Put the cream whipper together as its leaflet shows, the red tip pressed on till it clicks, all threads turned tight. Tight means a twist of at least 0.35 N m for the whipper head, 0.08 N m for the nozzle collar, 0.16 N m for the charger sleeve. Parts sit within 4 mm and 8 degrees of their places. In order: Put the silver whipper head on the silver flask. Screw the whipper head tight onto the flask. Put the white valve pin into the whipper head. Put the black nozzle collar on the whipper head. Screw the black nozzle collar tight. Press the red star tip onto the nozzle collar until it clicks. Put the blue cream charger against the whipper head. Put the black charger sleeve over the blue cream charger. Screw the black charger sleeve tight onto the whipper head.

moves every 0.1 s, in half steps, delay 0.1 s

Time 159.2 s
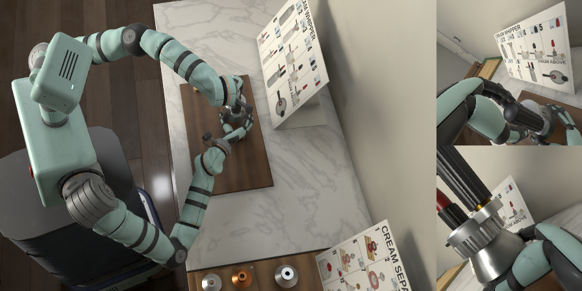C562 R505836457492509599600500508077t513495604i518585605m504583606e457848345 L505799447500600503472503404036t512485605i520437605m505436605e437756467

hold
L497496501
hold
Lt500496500i500502500m500503500
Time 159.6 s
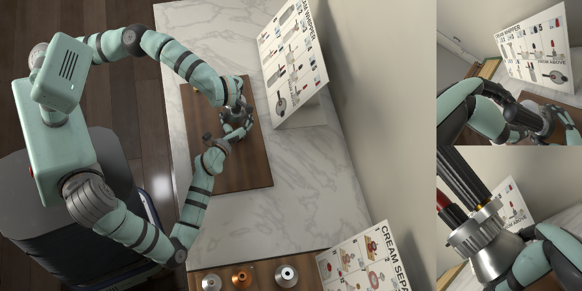C562 R505836457492509599600500508077t513494604i518585605m504583606e457848345 L505799447500600503472503404036t512485605i520437605m505436605e437756467

L496498502t500493500i500504500m500505500
L498498503i500504500
Lt500494500i500504500m500505500
Lt500495500i500504500m500499500
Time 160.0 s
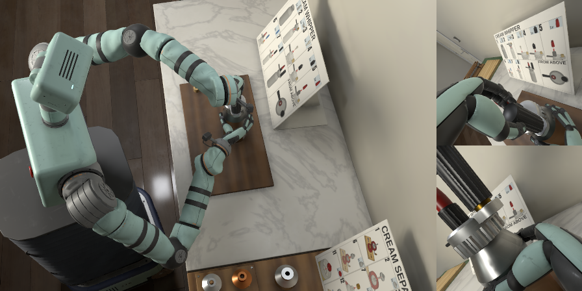C562 R505836457492509599600500508077t513494604i518585605m504583606e457848345 L505799447500600503472503404026t513479605i520440605m505440605e437756467

Lt500499500i500499500m500501500
Lt501495499i499502500m500503499
Lt501491497i499504499m500506498
L496498502500506500500
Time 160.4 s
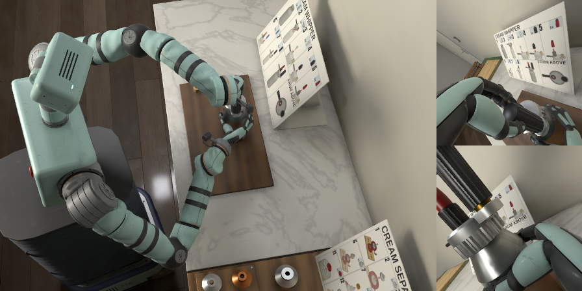C562 R505836457492509599600500508077t513495604i518585605m504583606e457848345 L505799447500600503472503404025t513477605i520440605m505440605e437756467

L496498502500546500500t501491498i500506499m500507499e503508564
L496498502500588500500m500506499
L495498504498606499500t500490498
L493498503497612501500t500488497m500506498
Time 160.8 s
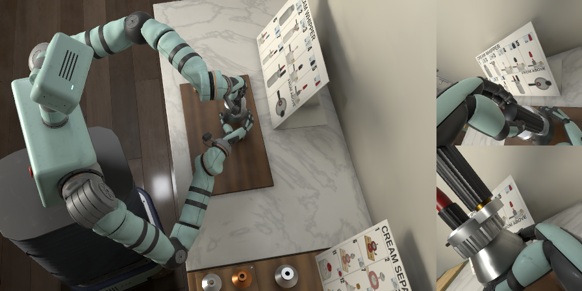C562 R505836457492509599600500508077t513495604i518585605m504583606e457848346 L505799447501600503434503425023t513477605i520441605m505442605e437758479

L494498501497612501500t500487497i499506499m500507498
L497498501498610499500t500487496
L497498501498612499500i499507498
L496498502500612500500
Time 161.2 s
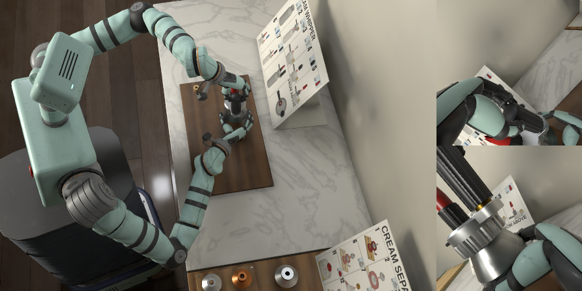C562 R505836456492509599600500508077t513494604i518585605m504583606e457848345 L505799447503600501400503499022t513477605i520441605m505441605e435771502

L498498503500612500500
L499498502497612501500
L498498499497610501500
L498496499498608499500
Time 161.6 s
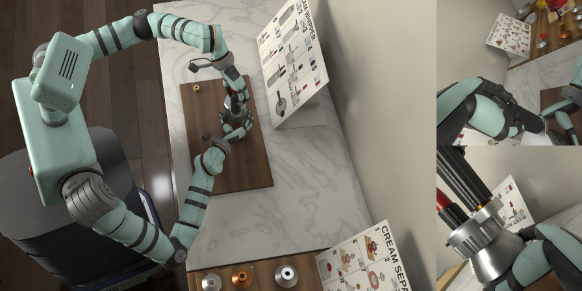C562 R505836457492509599600500508077t513494604i518585605m504583606e457848345 L505799448502600499432502573022t512477604i520442605m505442605e435784506

L498496499498602499500
L498496499500594500500
L497496498501570498500
L494496498501534498500
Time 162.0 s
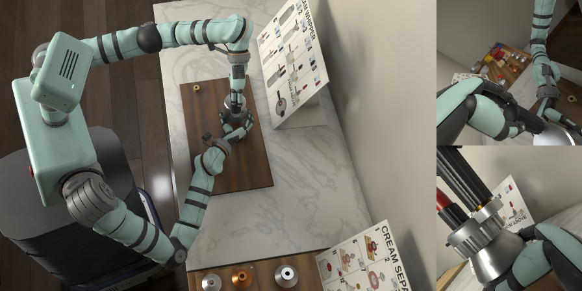C562 R505836457492509599600500508077t513494604i518585605m504583606e457848345 L506799448500600496498504600023t513478604i520442605m505442605e440781491

L493496500503508499500
hold
hold
Rt500526502i500485503m500492500 L496496502t500493499i499502500m500503499
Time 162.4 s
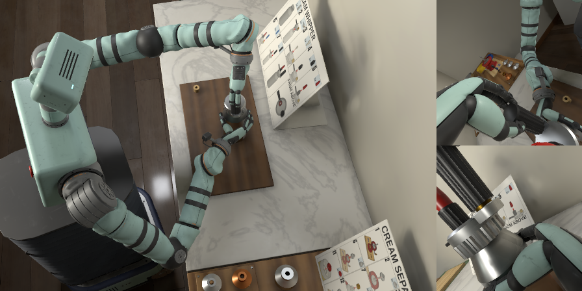C562 R505836457492509599600500508077t513494604i518585605m504583606e457848345 L505799448500600496507504600023t513478604i520442605m505442605e442778485

Rt501540498i499476502m500487499 Lt500499500i500499500m500500501
Rt501542497i499474502m500486499 Lt500501500m500499500
Rt501542497i499473502 Lt500501500i500498500m500498500
Rm500485499 Lt500501499i500498500m500497499
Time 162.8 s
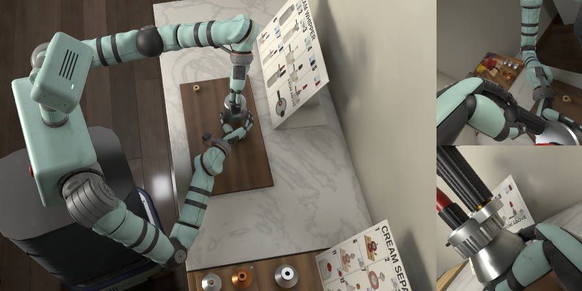C562 R505836457492509599600500508074t513496605i517583606m504583605e457848345 L505799448500600496507504600026t513480605i520442605m505442606e442778484

L494498501500494500500t500502500i500497500m500497500
L494498501502462501500t500505499i500496500m500496500
L493498503500430500500i500497500
L492498505500410500500t500503500
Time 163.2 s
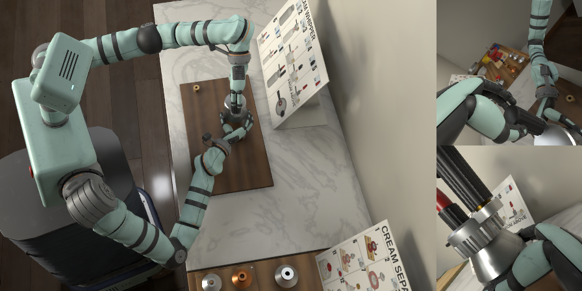C562 R505836457492509599600500508074t513496605i517583606m504583605e457848345 L505799447501600498487502599033t513484604i520438605m505438605e441780489

L493498503500398500500t500501500
L494498498498392499500e476498556
L495496497499390497500t500499500
L496496495499390497500
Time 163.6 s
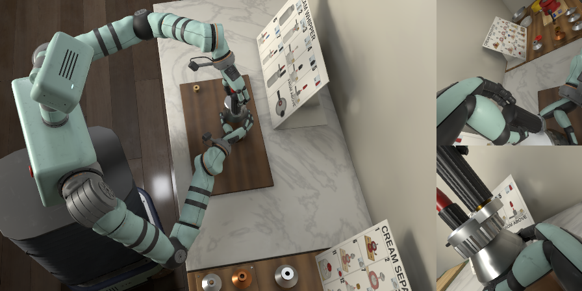C562 R505836457492509599600500508074t513496605i517583606m504583605e457848345 L505799448502600499422502562036t512486604i520437605m505436606e435784506

L498496496498390499500
L498496499498390499500
L498496499500390500500
L498496499500390500500
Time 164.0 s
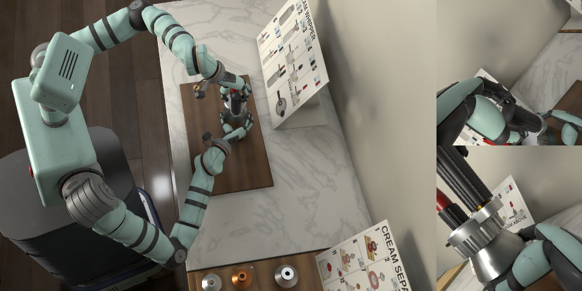C562 R505836457492509599600500508074t513496605i517583606m504583605e457848345 L505799447502600501401503484036t512485604i520437605m505436606e434771503

L499494497501390498500
L498494499503390499500
L498496499502388501500
L498494499500414500500
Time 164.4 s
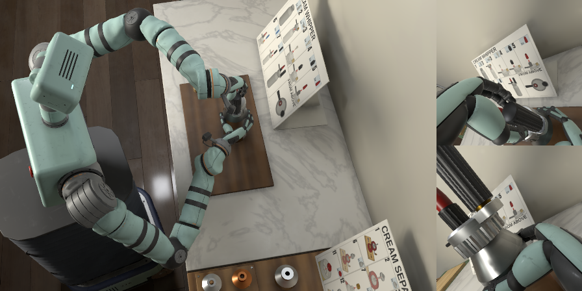C562 R505836457492509599600500508074t513496605i517583606m504583605e457848345 L505800447501600502446502416036t512485604i520437605m505436606e437757482

L497492498501460498500
hold
hold
hold
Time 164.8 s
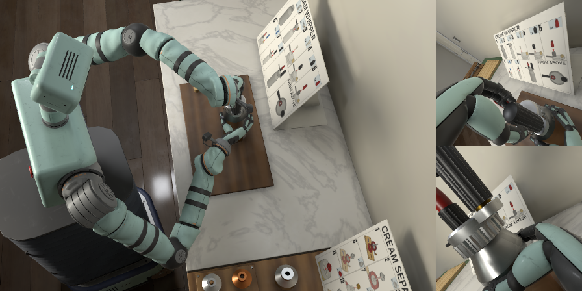C562 R505836457492509599600500508074t513496605i517583606m504583605e457848346 L505799447501600503472503404036t512485604i520437605m505436606e437756467

L497498501500500500500t500495500i500504500m500506500
L498496503
Li500504500
Lt500496500i500504500m500500499
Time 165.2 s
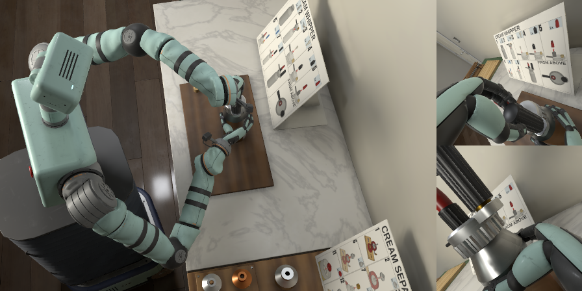C562 R505836457492509599600500508074t513496605i517583606m504583605e457848345 L505799447500600503472503404028t513481604i520440605m505440606e437756467

Lt500496500i500504500
Lt500496500i500499500
Lt500498500i499501500m500502500
L494498501500508500500t501494498i499504499m500505499
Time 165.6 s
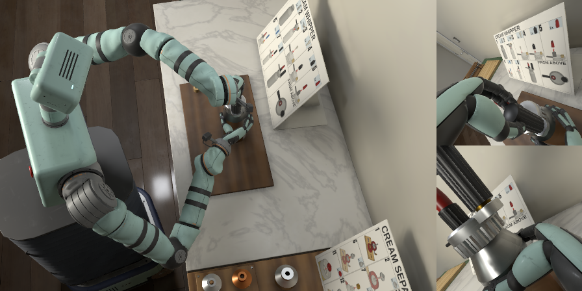C562 R505836457492509599600500508074t513496605i517583606m504583605e457848345 L505799447500600503472503404026t513479605i520440605m505440605e437756467

L496500502499546502500t501489497i499508498m500507498
L496500502499586502500t501491497e503518609
L495498504498606499500t500492498i499506499m500504499
L495498504498610499500t500491498
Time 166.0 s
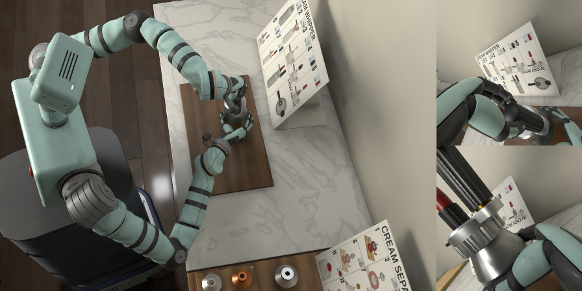C562 R505836456492509599600500508074t513496605i517583606m504583605e457848345 L505799447501600503434503425023t513478604i520441605m505442604e437757480

L496498499500610500500t500490498i499507499m500505499
L496498499499612502500t500489497
L497500501497612501500
L496500502497610501500
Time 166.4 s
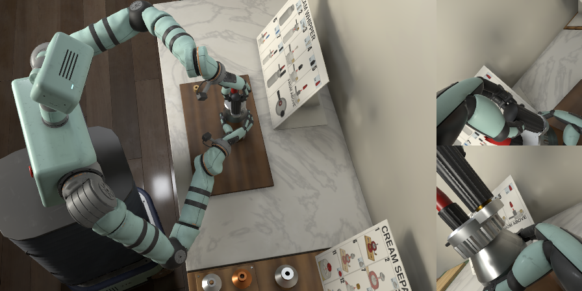C562 R505836456492509599600500508074t513496605i517583606m504583605e457848345 L505799447502600501400502499023t513477604i520441605m505442605e435770502

L496498502497610501500
L499498502497610501500
L500498500497610501500
L498498499498610499500
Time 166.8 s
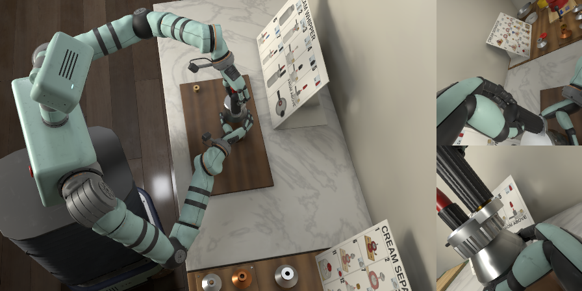C562 R505836457492509599600500508074t512496604i517583606m504583605e457849345 L505799448502600498432502573023t512478604i519441605m505442605e434783507

Ri500476502m500485500 L497498498498602499500
L498496499500594500500
L497496498501568498500
L494498498501530498500
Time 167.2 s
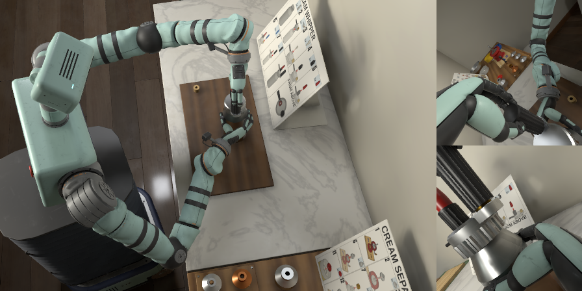C562 R505836457492509599600500508074t513496605i518583606m504583606e457849345 L506799448500600496498504600023t512478604i519442605m505443605e440781491

L493496500503508499500
hold
hold
hold
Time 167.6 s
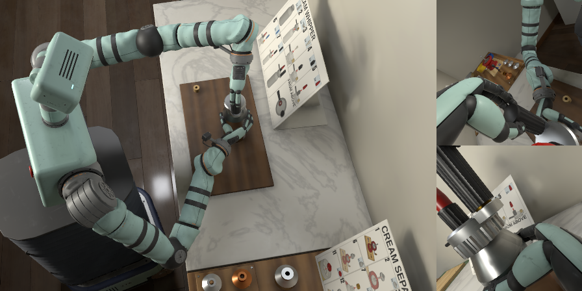C562 R505836457492509599600500508074t513496605i518583606m504583606e457849345 L505799448500600496506504600023t512479604i519442605m505443605e441778485

L494496501t500494499i500502499m500502499
L495496504t500501500i500499500m500499500
hold
Lt500501500i500498500m500498500
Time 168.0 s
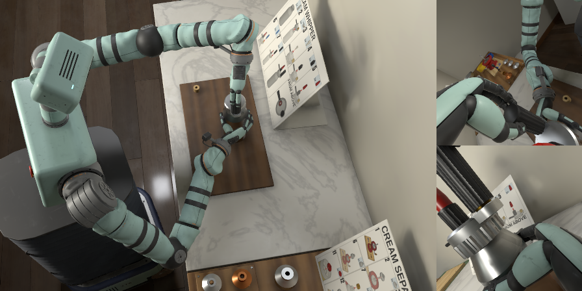C562 R505836457492509599600500508074t513496605i518583606m504583606e457849345 L505799448500600496506504600026t512480604i520441605m505442605e441778485

Lt500501500i500498500m500498500
L494498501500494500500t500503500i500496500m500496500
L494498501502462501500t501504500
L493498500502430501500
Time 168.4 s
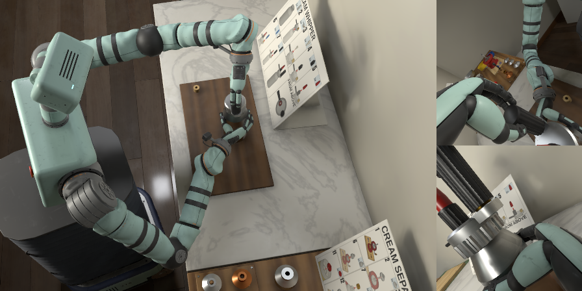C562 R505836457492509599600501508074t513496605i518583606m504583606e457848345 L506799448500600497500503600031t512483604i520438605m505439605e441778486

L492498502500410500500t500501500i500499500
L492498502498398499500i500499500m500499500
L494498498499392497500
L495498497499390497500e482472531
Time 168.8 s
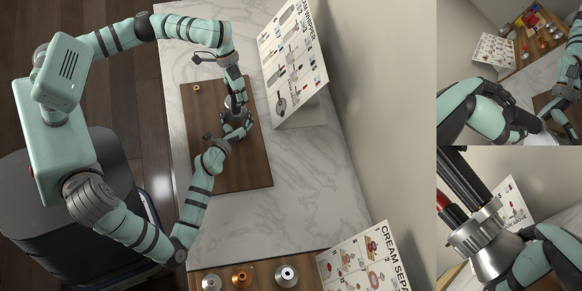C562 R505836457492509599600501508074t513496605i518584606m504583606e457848345 L505799448502600499435502576035t512484604i520437605m505437605e436784504

L497498498498390499500t500501500
L497496498498390499500
L497496498500390500500
L499496497500390500500
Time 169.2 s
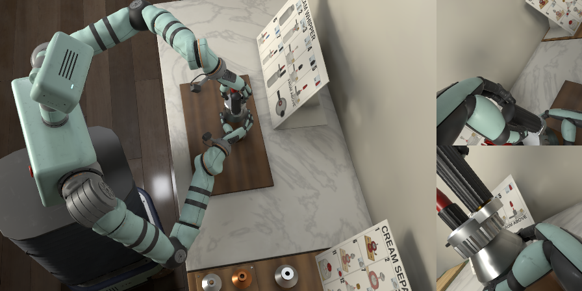C562 R505836457492509599600501508074t513496605i518584606m504583606e457848345 L504799447503600500400502504036t512485604i520436605m505437605e433774506

Rt502541497 L499496497501390498500
L498494499503390499500
L498494499502388501500
L498494499502388501500
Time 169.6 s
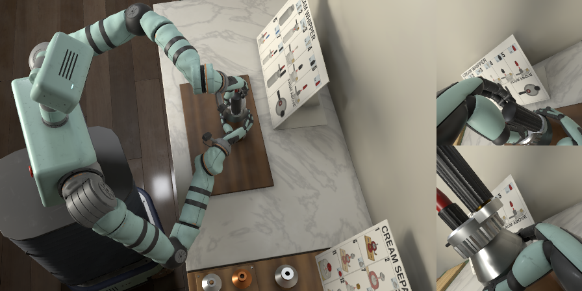C562 R505836457492509599600501508074t513496605i518583606m504583606e457848345 L505800447501600502430502429036t512485604i520436605m505437605e436759488

L498492499503414499500e506506385
L497492498501460498500e505516446
hold
hold
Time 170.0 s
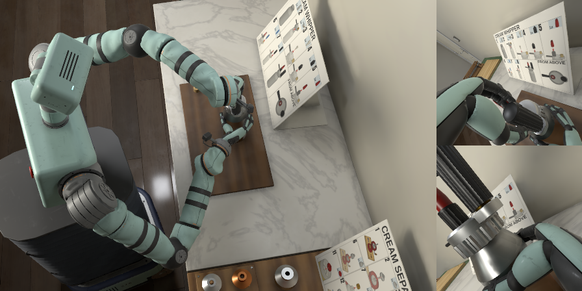C562 R505836457492509599600501508074t513496605i518583606m504583606e457849346 L505799447500600503473503404036t512485604i520436605m505437605e437757467

hold
Lt501495500i500505500m500505500
L496498502500498500500
Li500505500
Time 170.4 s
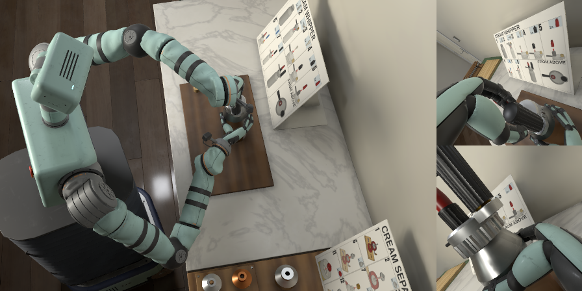C562 R505836457492509599600500508074t513496605i518583606m504583606e457848345 L505799447500600503473503404032t512483604i520438605m505439605e437757467

L496496502500500500500t500496500i500499500m500499500
Lt500496500
hold
Lt500496500
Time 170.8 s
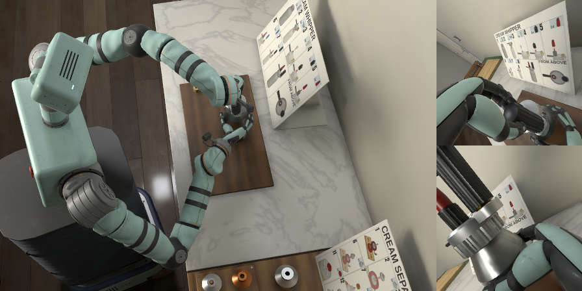C562 R505836457492509599600500508074t513496605i518583606m504583606e457849345 L505799447500600503473503404027t513479604i520438605m505439605e437757467

L496498502500508500500t500496500
L496500502500546500500t500499500i500502500m500501500
L495498504500588500500t500494498i500505499m500504499
L495496504498608499500t500489497i500507499m500506499
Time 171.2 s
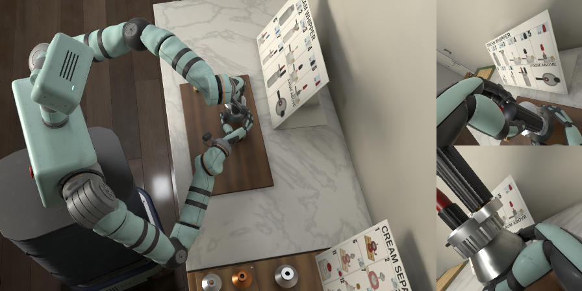C562 R505836457492509599600501508074t513496605i518583606m504583606e457849346 L505800447500600503451503413026t513477605i520439606m505439605e437756473

L495496504497612501500t500487496m500506498
L496496502499612502500i499507498m500506498
L497496501498612499500
L496496502498610499500i499507499
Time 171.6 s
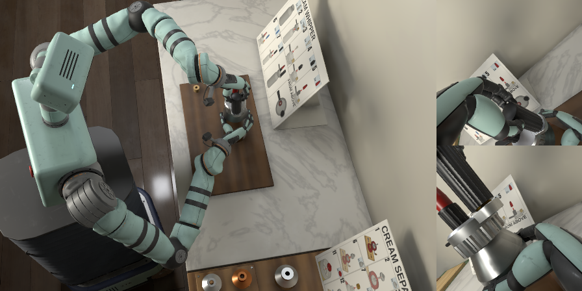C562 R505836457492509599600501508074t513496605i518584606m504583606e457848345 L505799447502600502402502478023t513476604i520440605m505440605e436766498

L496496502498610499500i499506499
L496496502497612501500
L497496501497612501500
L500496500498610499500
